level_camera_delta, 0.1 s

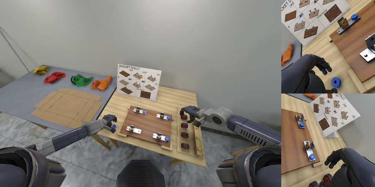R 307 596 298, 0 100 0, -42 0 91, 42, tips 15 18 124, 24 75 125, 6 75 125, -10 40 66, -21 39 60. L -216 710 300, 0 100 1, -27 1 -96, 42, tips 15 -18 124, 24 -75 126, 6 -76 125, -10 -40 66, -22 -39 59. Base. Head 0 49. Camera 758, 0 75 66, 100 0 0

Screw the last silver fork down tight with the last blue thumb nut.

R500500500500500500499t499500500i501500500m500500500r500500500l501500499 L500508499500500500500t500500500i500500500m500499500r500500500l500500500 B500500500 E500500
